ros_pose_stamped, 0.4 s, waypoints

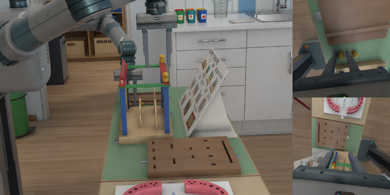R 550 -223 308, 0 0 -100, -100 0 0, 60. L 431 269 -5, 0 -14 -99, 100 0 0, 38. Base. Camera 501 -1658 660, 0 95 -31, 100 -2 -4
right_pose: {position: {x: 0.5503, y: -0.2227, z: 0.3075}, orientation: {x: -0.706, y: 0.708, z: -0.001, w: 0.002}}
right_gripper: {position: 0.0597}
left_pose: {position: {x: 0.4312, y: 0.2691, z: -0.0054}, orientation: {x: 0.705, y: 0.705, z: -0.049, w: 0.048}}
left_gripper: {position: 0.0383}
base: {forward: 0.0000, left: 0.0000, turn_left: 0.000}

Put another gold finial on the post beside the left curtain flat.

right_pose: {position: {x: 0.5500, y: -0.2229, z: 0.3075}, orientation: {x: -0.706, y: 0.708, z: -0.001, w: 0.002}}
left_pose: {position: {x: 0.4314, y: 0.2688, z: -0.0076}, orientation: {x: 0.705, y: 0.706, z: -0.049, w: 0.048}}
base: {forward: -0.0001, left: -0.0001, turn_left: 0.000}
